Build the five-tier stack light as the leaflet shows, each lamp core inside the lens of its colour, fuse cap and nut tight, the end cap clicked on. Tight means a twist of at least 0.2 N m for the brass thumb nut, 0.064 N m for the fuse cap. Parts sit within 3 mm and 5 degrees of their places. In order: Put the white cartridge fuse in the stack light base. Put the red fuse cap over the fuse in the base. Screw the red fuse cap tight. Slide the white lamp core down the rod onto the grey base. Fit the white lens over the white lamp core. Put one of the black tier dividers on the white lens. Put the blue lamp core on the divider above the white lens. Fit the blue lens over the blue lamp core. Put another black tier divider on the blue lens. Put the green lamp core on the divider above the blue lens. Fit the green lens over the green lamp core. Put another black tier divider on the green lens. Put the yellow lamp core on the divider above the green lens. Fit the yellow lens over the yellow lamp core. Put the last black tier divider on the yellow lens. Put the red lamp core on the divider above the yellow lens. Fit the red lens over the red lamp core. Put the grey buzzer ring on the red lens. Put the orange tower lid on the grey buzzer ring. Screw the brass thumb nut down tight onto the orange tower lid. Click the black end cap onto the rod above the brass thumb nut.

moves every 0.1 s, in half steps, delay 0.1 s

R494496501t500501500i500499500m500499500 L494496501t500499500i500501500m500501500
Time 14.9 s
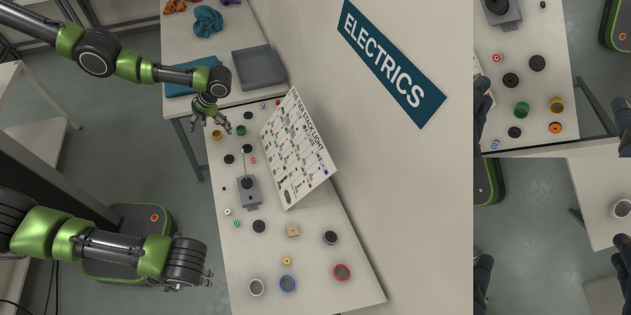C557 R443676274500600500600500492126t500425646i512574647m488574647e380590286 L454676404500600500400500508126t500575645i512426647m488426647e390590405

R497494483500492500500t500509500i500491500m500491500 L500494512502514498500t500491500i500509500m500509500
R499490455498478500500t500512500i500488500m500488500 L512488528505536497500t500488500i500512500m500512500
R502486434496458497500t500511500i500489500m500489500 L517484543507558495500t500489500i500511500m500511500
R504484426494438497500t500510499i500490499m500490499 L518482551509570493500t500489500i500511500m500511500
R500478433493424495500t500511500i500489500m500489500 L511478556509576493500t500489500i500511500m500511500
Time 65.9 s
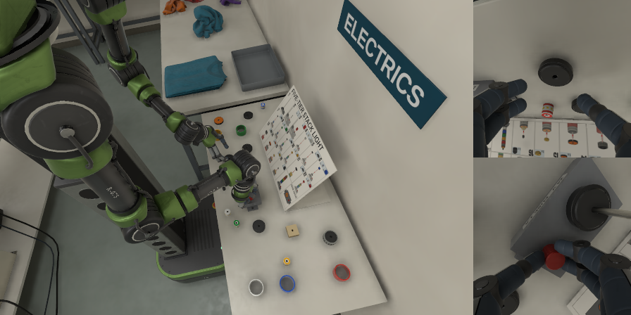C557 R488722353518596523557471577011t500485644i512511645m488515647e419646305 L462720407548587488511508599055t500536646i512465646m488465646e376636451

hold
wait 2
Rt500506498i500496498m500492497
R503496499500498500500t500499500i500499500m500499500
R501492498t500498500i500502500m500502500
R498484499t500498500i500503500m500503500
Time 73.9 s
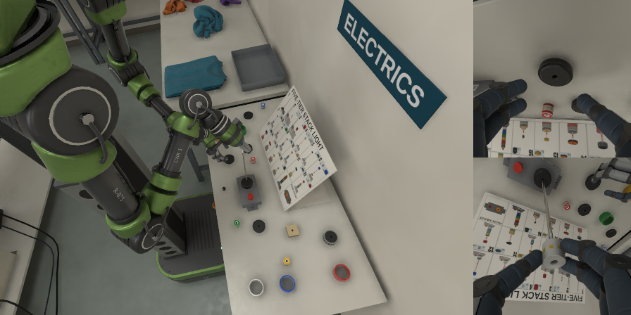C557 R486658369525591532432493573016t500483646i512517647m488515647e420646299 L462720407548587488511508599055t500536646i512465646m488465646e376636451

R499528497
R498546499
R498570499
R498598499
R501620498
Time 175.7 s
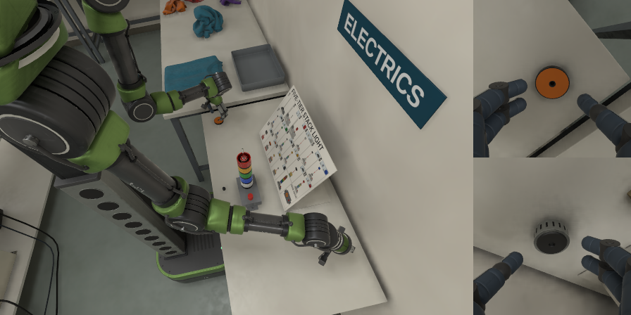C557 R559721311518593533416497555062t500460645i512539647m488539646e452644310 L450722468500600500422500563055t500537645i512465647m488464647e393645411

R507542514t500505500i500496500m500496500
R503542508t500500501i500499500m500499500
R503536503t500504500i500497500m500497500
R499524502t500499500i500499500m500499500
R498510499498500499500
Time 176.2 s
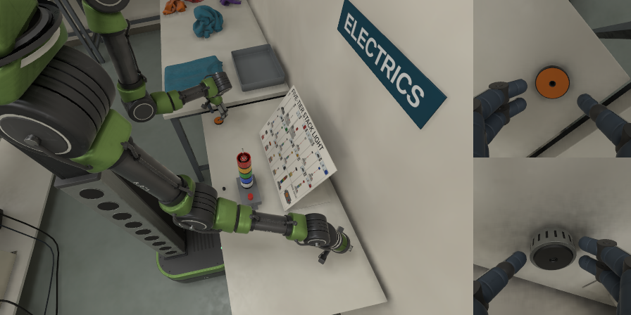C557 R561729313518593533416497555056t500463645i512537647m488536647e456643310 L450722468500600500422500563055t500537645i512465647m488464647e393645411

R498502499t500499500
hold
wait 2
Rt500505500i500495500m500495500
hold
Rt500505500i500495500m500495500
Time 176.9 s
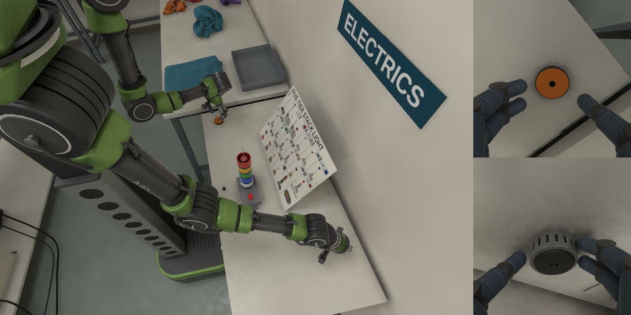C557 R561730312518593533416497555053t500464645i512535647m488534647e457642310 L450722468500600500422500563055t500537645i512465647m488464647e393645411

Rt500505500i500494500m500495500
Rt500505500i500494500m500495500
Rt500505500i500498500m500495500
Rt500501500m500499500
R497496501t500504499i500495499m500497499
R497478501t500508498i500492498m500494499
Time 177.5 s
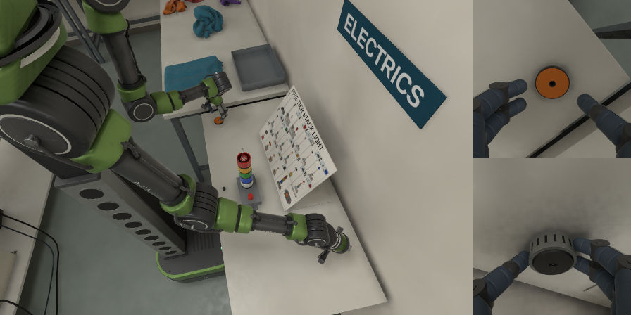C557 R561730312518593533416497555044t500469646i512531647m488529647e457642310 L450722468500600500422500563055t500537645i512465647m488464647e393645411

R494456504t500511497i500490497m500492498
R481426513i500491498
R462404525i500491498
R446392537500502500500
R434392544
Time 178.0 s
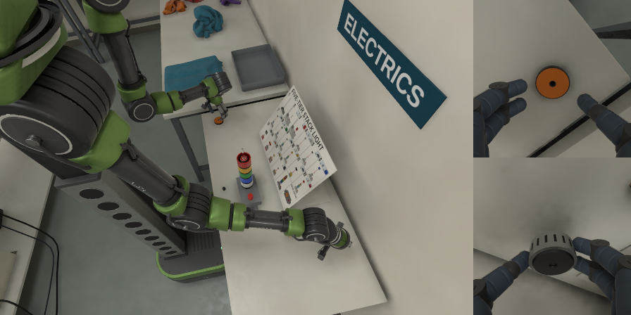C557 R557717315519593532417498555042t500470645i512530647m488528646e446645311 L450722468500600500422500563055t500537645i512465647m488464647e393645411

R424396551500504500500
R420402556
R418406559
R415408560501502503500
R414410562501504503500
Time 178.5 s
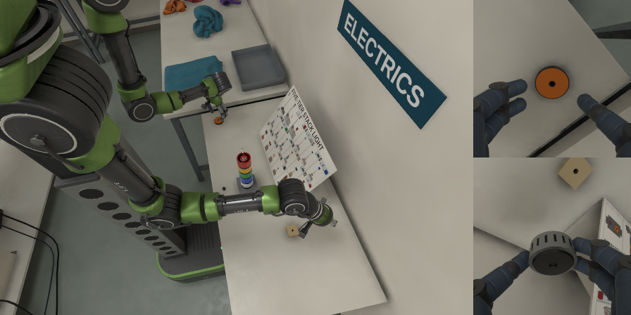C557 R541695327520593531418498557042t500470645i512530647m488528646e428647312 L450722468500600500422500563055t500537645i512465647m488464647e393645411

R414412564
R413414566
R410416567499502502500
R409418569499504502500
R411420569
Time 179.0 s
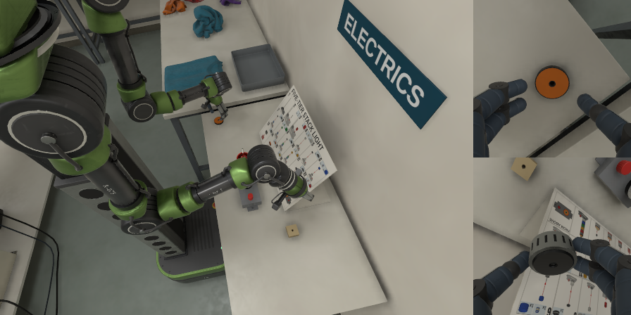C557 R522677340520593530419498559042t500470645i512530647m488528646e417646308 L450722468500600500422500563055t500537645i512465647m488464647e393645411

R411422569
R410424571502502501500
R410426573501502503500
R409430575501502503500
R408442577501502503500
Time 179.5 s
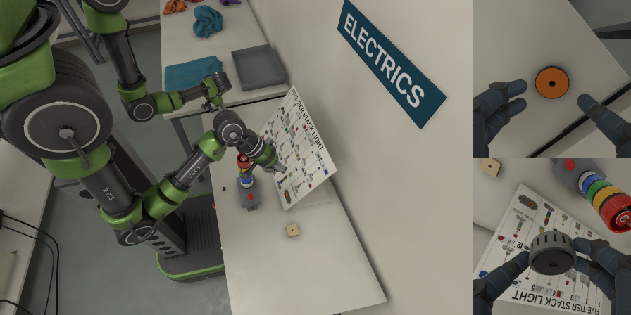C557 R505661354521593530421498561042t500470645i512530647m488528646e416646303 L450722468500600500422500563055t500537645i512465647m488464647e393645411

R410460573
R422488559
R442510541
R464516521
hold
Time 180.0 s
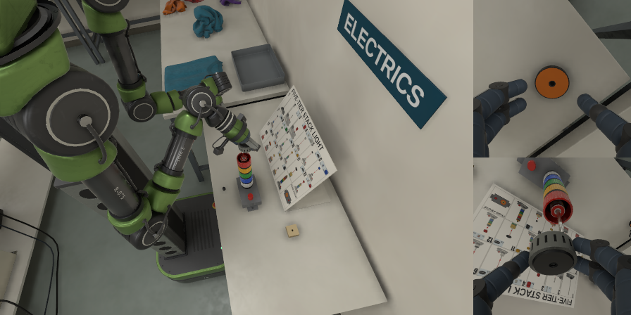C557 R488655368521593529421498562042t500470645i512530647m488528646e421646301 L450722468500600500422500563055t500537645i512465647m488464647e393645411

hold
hold
hold
R499506502
R497512501503500499500 L498500499500502500500
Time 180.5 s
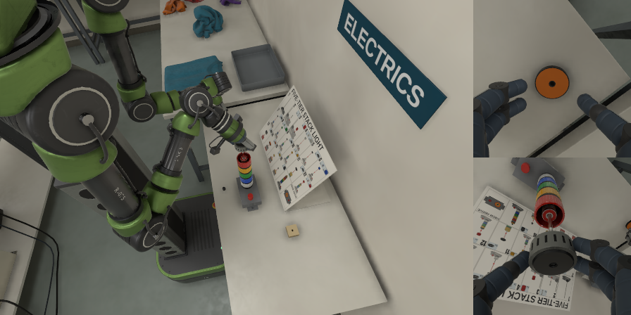C557 R486656369520593530421497562042t500470645i512530647m488528646e421646300 L450722468500600500422500563055t500537645i512465647m488464647e393645411

R498516499
R498518499
R498518499
R498520499
R498524499 L498508499
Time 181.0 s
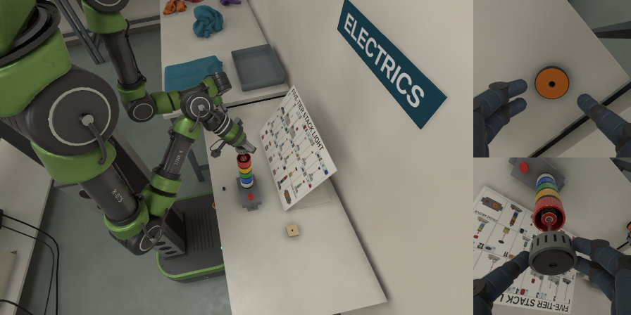C557 R486660369520593531421497562042t500470645i512530647m488528646e419645297 L450722468500600500423500563055t500537645i512465647m488464647e393645411

R498532499 L498518499
R498544499 L498528499
R498552499 L498532499
R498548499 L498534499
R498538499 L500532500
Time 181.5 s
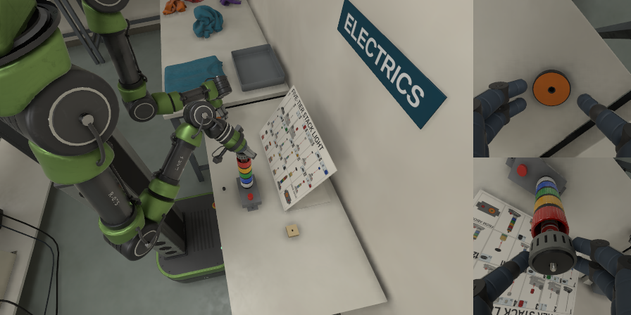C557 R486669369520593531421497562042t500470645i512530647m488528646e417644294 L450728468500600500423500563055t500537645i512465647m488464647e395646412

R498526499 L500528500500498500500
R500516500 L500522500
R498510499 L498514499
R498504499
hold
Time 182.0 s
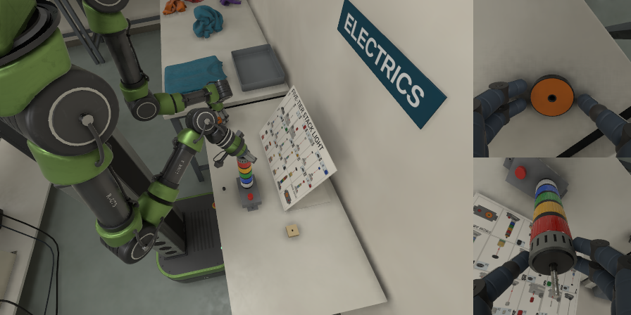C557 R486673369520593531421497562042t500470645i512530647m488528646e416644293 L450732468500600500422500563055t500537645i512465647m488464647e396646413

hold
Rt500507499i500493499m500494499 Lt500496500i500504500m500504500
Rt500502500i500498500m500498500 L498504499500502500500t500495500i500505500m500505500
R500500500500502500500t500499500i500501500m500501500
Rt500498500i500502500m500502500 Lt500495500i500505500m500505500
R500494500t500497500i500503500m500503500 Lt500495500i500505500m500505500
R498488499t500496500i500504500m500504500 Lt500495500i500505500m500505500
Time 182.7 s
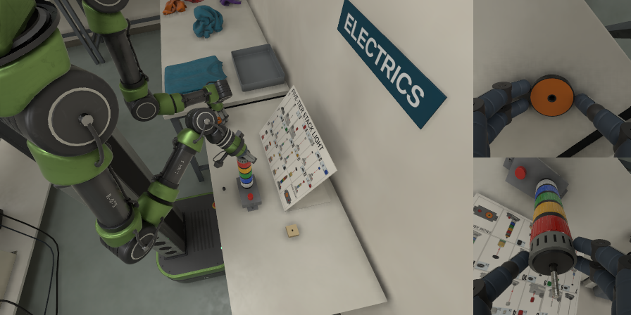C557 R486673369520593531422497562045t500468645i512531647m488530647e416644293 L450732468500600500423500563048t500533645i512468647m488467647e396646413

R494480495t500495500i500505500m500506500 Lt500498500i500501500m500505500
R490474489 Lt500499500m500501500
R484470482 Lt500498500i500501500
R480466476
R485470469
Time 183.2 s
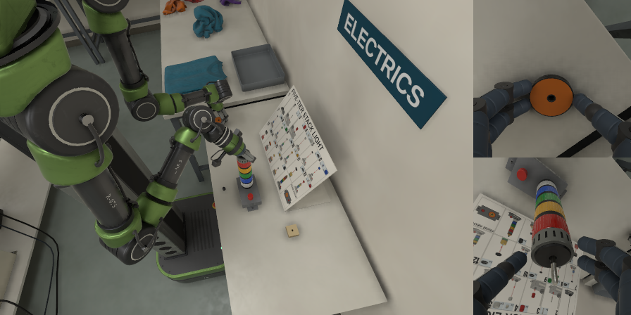C557 R484668367521593531422497562056t500463645i512536647m488536647e415644291 L450732468500600500423500563045t500531646i512470647m488469647e396646413

R495474463 L498500499
R513486451 L499480497
R528494443500502500500 L502456492
R542504431500504500500 L512428475500508500500
R551508422500508500500 L521412455500516500500
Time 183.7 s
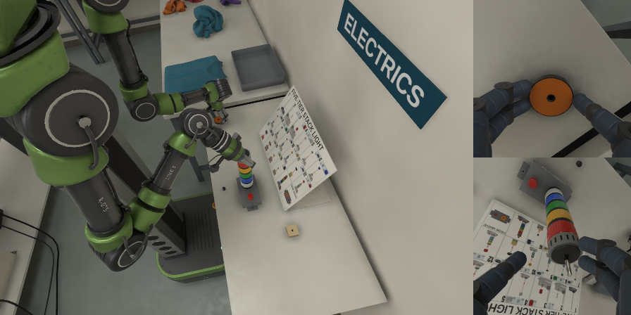C557 R485665359520593531422496562056t500463645i512536647m488536647e410642289 L450729468500600500423500563045t500531646i512470647m488469647e395646412

R557514418500512500500 L532408431500530500500
R559518419498514499500 L539412414500544500500
R561522420498514499500 L543418405500558500500
R562524423498514499500 L545422402498568499500
R560528422498514499500 L546424400497572501500
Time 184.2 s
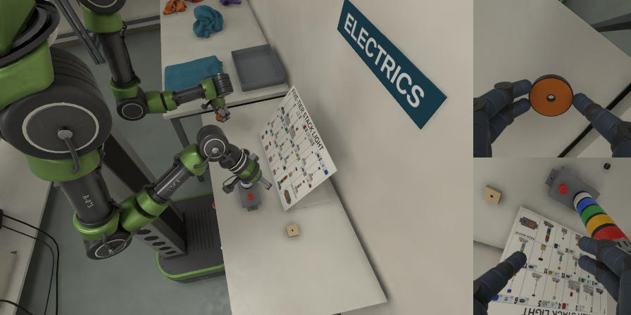C557 R499668340522593529428496569056t500463645i512536647m488536647e401642299 L458708451500600501444499583045t500531646i512470647m488469647e384644416

R558532421498514499500 L547424398497576501500
R556536420499514502500 L547422398497576501500
R553538418499514502500 L546422400498576499500
R548538419500514500500 L544420399498576499500
R545540417498516499500 L544420399498576499500
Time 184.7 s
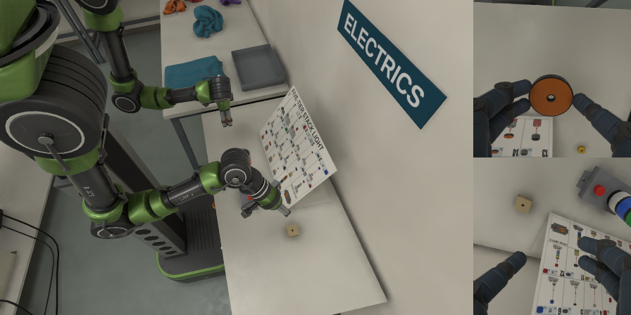C557 R511676323524593527435495576056t500463645i512537647m488536647e404644309 L468692430500600501497499600045t500531646i512470647m488469647e384644425

R541540415498516499500 L541418400498576499500
R537542414497514501500 L540416402500576500500
R535540413497514501500 L539414401500576500500
R532540411497512501500 L538414403499576502500
R529538417498510499500 L534414401497576501500
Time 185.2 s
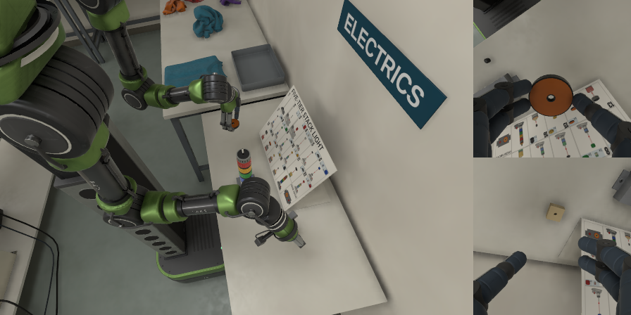C557 R519684306526594524443495582056t500463645i512537647m488536647e410645313 L476676410500600501547499588045t500531646i512470647m488469647e393646427

R523536425 L531414402498574499500
R518532440500504500500 L527418398498570499500
R514526456 L521426395498562499500
R507516475 L515450390498550499500
L510476392498536499500
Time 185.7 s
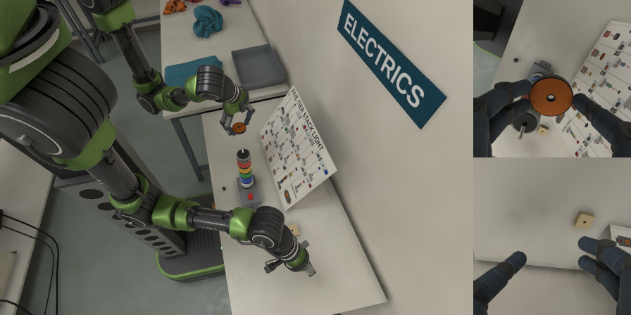C557 R525692291526594523447494584056t500463645i512537647m488536647e418646315 L484658388500600501585500552045t500531646i512470647m488469647e408647420

R497502497 L505502408497522501500
L506514430497512501500
L503514460
hold
hold
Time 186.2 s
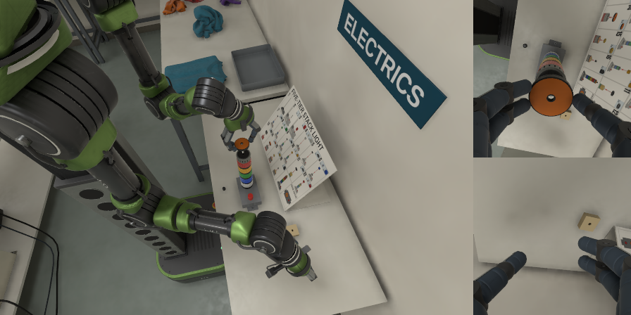C557 R525693289526594522447495584056t500463645i512537647m488536647e418646315 L486657370500600500593500536045t500531646i512470647m488469647e415646413

hold
hold
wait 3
L497500503
hold
hold
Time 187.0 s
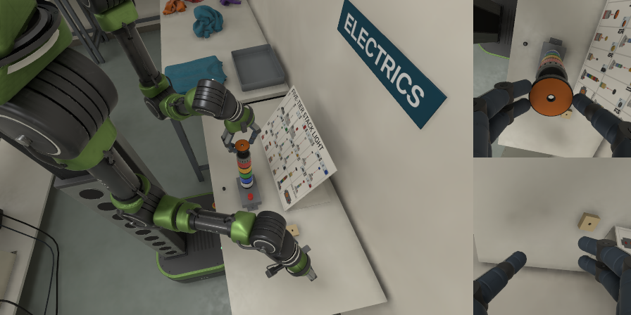C557 R525693289526594522447495584056t500463645i512537647m488536647e418646315 L486657370500600500593500536045t500531646i512470647m488469647e415646413

hold
L499504502
L499510502
L499516502
L497516501
L497516501
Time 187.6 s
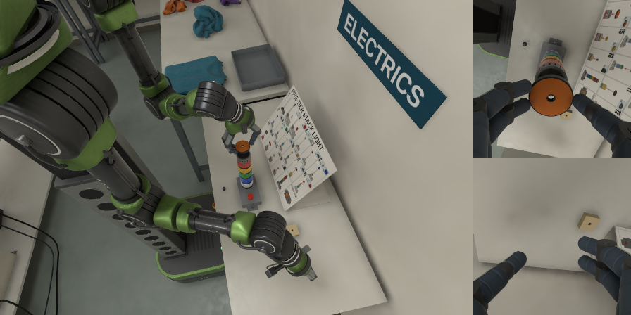C557 R525693289526594522447495584056t500463645i512537647m488536647e418646315 L486660370500600500593500536045t500531646i512470647m488469647e414646414

L497518501
L497524501
L497528501
L497528501
L497526501
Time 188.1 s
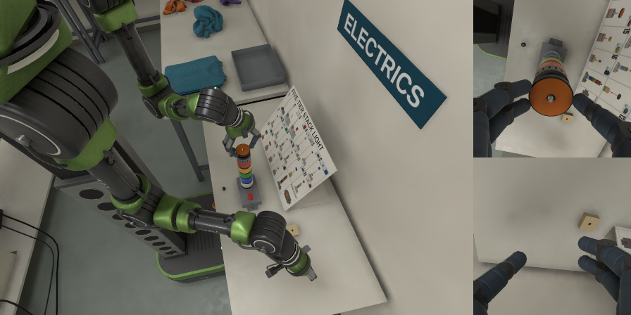C557 R525693289526594522447495584056t500463645i512537647m488536647e418646315 L486665370500600500593500536045t500531646i512470647m488469647e412647416

L497522501
L497516501501500498500
L497508501
hold
hold
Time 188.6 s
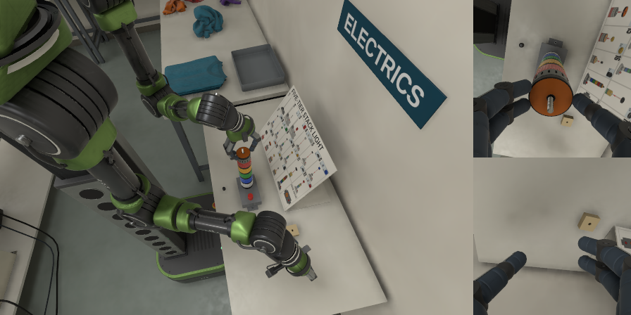C557 R525693289526594522447495584056t500463645i512537647m488536647e418646315 L486668370500600500593500536045t500531646i512470647m488469647e411647417

hold
Lt500499500i500501500
Lt500501500i500501500m500501500
Lt500502500i500498500m500498500
L497498501t500503500i500497500m500497500
L497492501t500504500i500495500m500495500
L499482502t500505500
L497464501t500503500
L497450503m500499500
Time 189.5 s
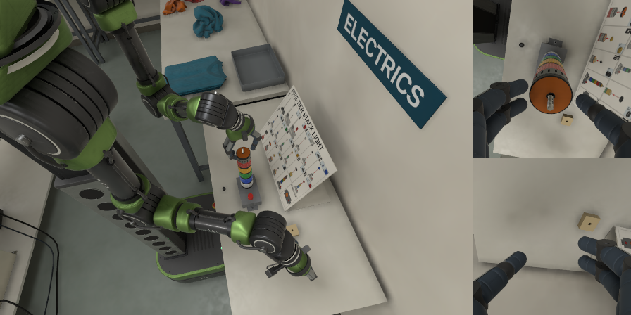C557 R525693289526594522447495584056t500463645i512537647m488536647e418646315 L486666370500600500593500536054t500536646i512465647m488465647e411647417

L494450508
L490462522
L483492547500498500500
L478520573500496500500
L474542600500492500500
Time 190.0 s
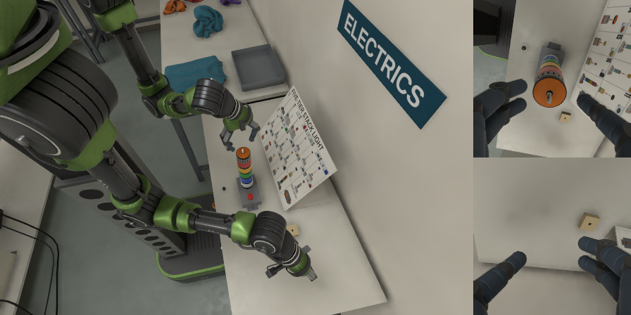C557 R525693289526594523447495584056t500463645i512537647m488536647e418646315 L484660376501600500593500537055t500537646i512465647m488464647e410647419

L476552615500490500500
L484556622502486501500
L492554624501484503500
L503552624499482502500
L513550627500482500500
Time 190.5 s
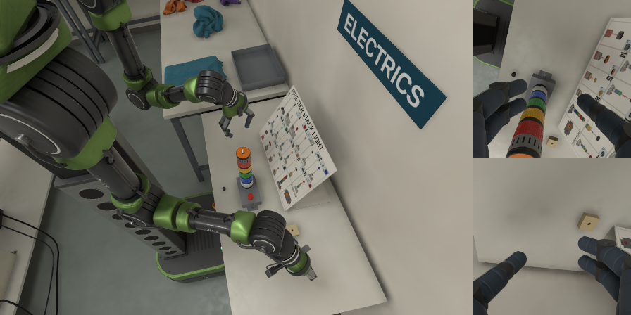C557 R525693289526594522447495584056t500463645i512537647m488536647e418646315 L481671400499600500589501545055t500537646i512465647m488464647e395646427

L524550625500480500500
L534548623502480501500
L545550619502480501500
L553552614503482499500
L562554610501482498500
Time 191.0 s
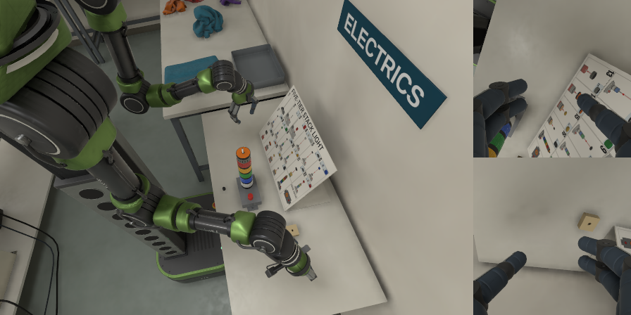C557 R525693289526594522447495584056t500463645i512537647m488536647e418646315 L489683428498600498581503558055t500537646i512465647m488464647e392646421

L566556605501482498500
L572560601500480500500
L574562598502480501500
L576566594502482501500
L578568589503482499500
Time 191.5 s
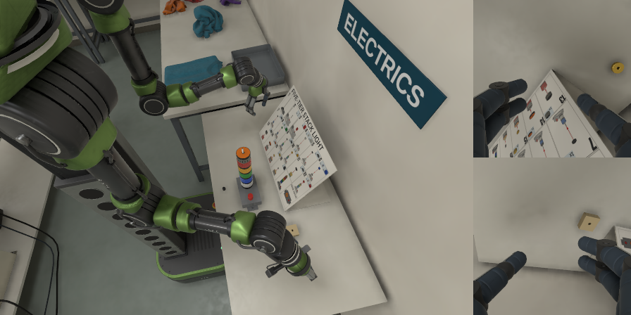C557 R525693289526594522447495584056t500463645i512537647m488536647e418646315 L505697450497600497572504569055t500537646i512465647m488464647e409647421

L578572584501482498500
L580576580501484498500
L575578576500486500500
L571578570
L558568557503494499500
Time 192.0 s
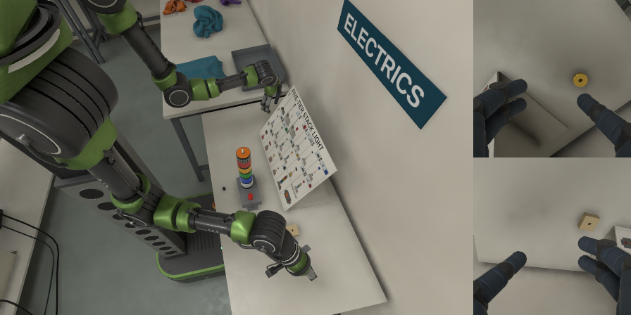C557 R525693289526594522447495584056t500463645i512537647m488536647e418646315 L521714468497600496564505577055t500537646i512465647m488464647e431644428

L543554541
R498498499 L525532522
L511514509501500498500
hold
hold
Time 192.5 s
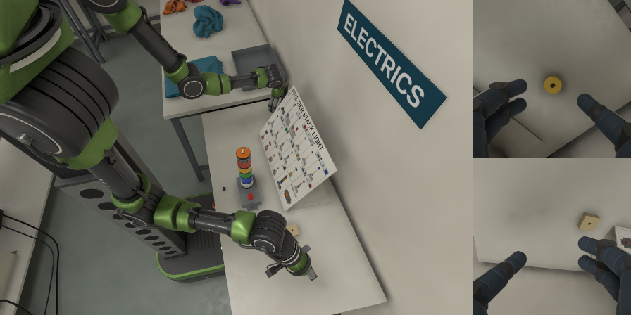C557 R525693289526594522447495584056t500463645i512537647m488536647e418646315 L527721473497600497563504578055t500537646i512465647m488464647e439641432

hold
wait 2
L503498499
hold
L501498498
hold
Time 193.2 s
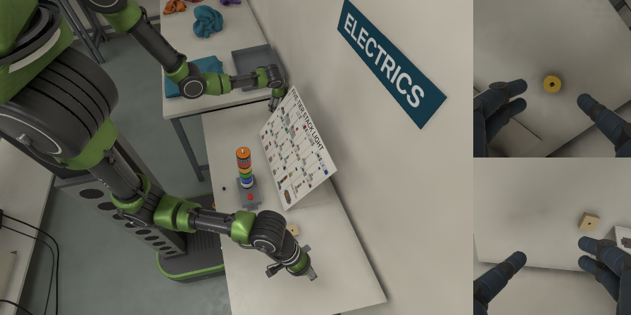C557 R525693289526594522447495584056t500463645i512537647m488536647e418646315 L527721473497600497563504578055t500537646i512465647m488464647e440641432

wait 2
L498506499t500491500i500509500m500509500
L498514499t500498500i500502500m500502500
L498520499t500494499i500504499m500504499
L498522499t500494500i500505500m500505500
L497524501t500495500
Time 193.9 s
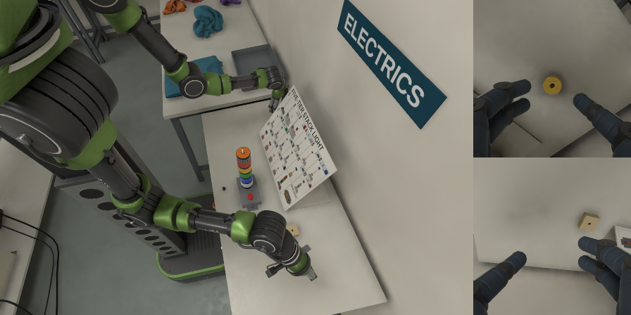C557 R525693289526594522447495584056t500463645i512537647m488536647e418646315 L527724473497600497563504578046t500532645i512469646m488469646e441640433

L497524501t500495500
L497524501t500499500i500501500m500501500
L498522499t500495499i500504499m500504499
L498522499t500499500i500503500m500503500
L498520499t500496499i500503499m500503499
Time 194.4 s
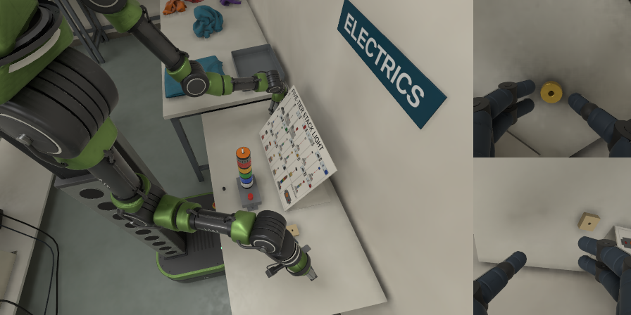C557 R525693289526594522447495584056t500463645i512537647m488536647e418646315 L527729473497600497563504578034t500525645i512475646m488474646e443639434

L498514499t500501500i500501500m500501500
hold
hold
Lt500502501
hold
hold
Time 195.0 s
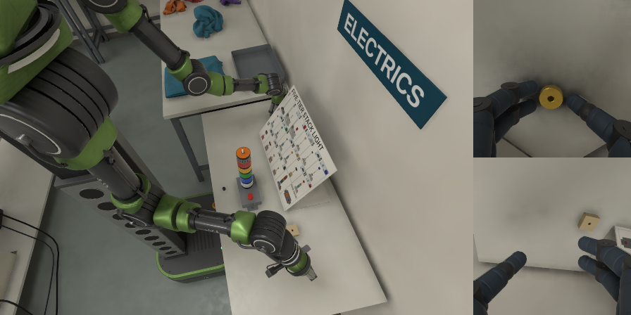C557 R525693289526594522447495584056t500463645i512537647m488536647e418646315 L527731473498600497563503578031t500524645i512476646m488476646e444639434

Lt500496500i500504500m500504500
hold
Lt500496500i500504500m500504500
Lt500496500i500504500m500504500
Lt500496500i500504500m500504500
Lt500496500i500504500m500504500
Lt500501500i500499500m500504500
